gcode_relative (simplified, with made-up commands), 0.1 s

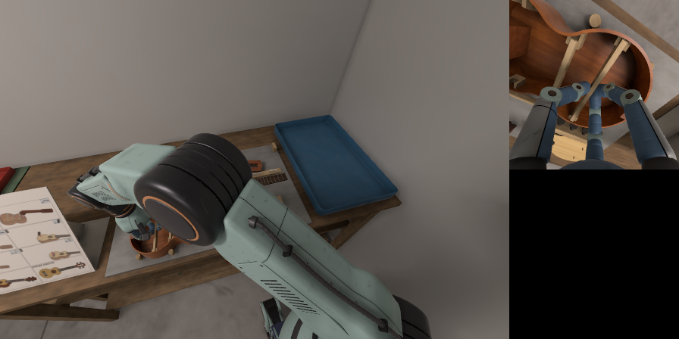R 369 450 68, 2 -8 -100, 2 100 -8, 4, tips 0 -14 147, 6 5 146, -6 5 145. Base. Camera 48 190 667, 62 -16 -77, -26 -97 0

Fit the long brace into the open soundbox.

G91 G1 X0.0 Y0.0 Z0.0 A0.0 B0.0 C0.0 S0.0
M100 (thumb) 0.0 -4.5 2.0
M100 (index) 4.5 3.5 2.5
M100 (middle) -4.0 3.0 2.0
